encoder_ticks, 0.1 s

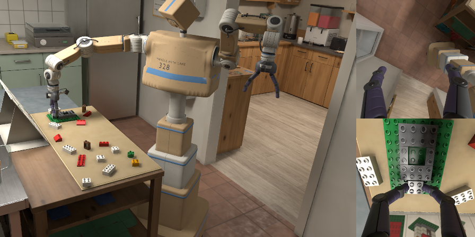R joints 84 58 -115 47 -64 18 27, 365 -611 41, 0 0 -100, 56 83 0, 24, tips 0 -21 145, 0 20 146. L joints 137 -2 94 94 84 47 -93, 300 499 384, 0 0 -100, 0 -100 0, 126, tips 0 75 146, 0 -74 147. Torso joints 596. Base. Camera 1815 643 831, -87 -30 -38, -36 93 9
3003,2711,737,2578,1315,2251,2358,24,0,-21,145,0,20,146,3611,2026,3113,3121,3002,2578,985,126,0,75,146,0,-74,147,596,0,0,2048

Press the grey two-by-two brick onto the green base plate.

3003,2707,734,2569,1316,2256,2351,10,0,10,129,0,-23,119,3611,2026,3113,3121,3002,2578,984,126,0,75,146,0,-74,147,596,0,0,2048
